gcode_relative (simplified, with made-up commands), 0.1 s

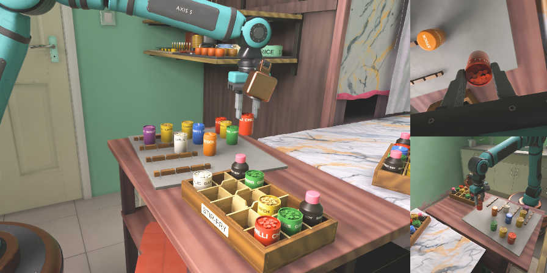R 830 -200 148, 0 0 -100, 98 -19 0, 40. Camera 332 -891 347, 44 84 -31, 89 -46 2

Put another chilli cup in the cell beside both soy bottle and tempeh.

G91 G1 X-4.5 Y-13.5 Z3.8 A0.1 B0.0 C7.0 S35.7
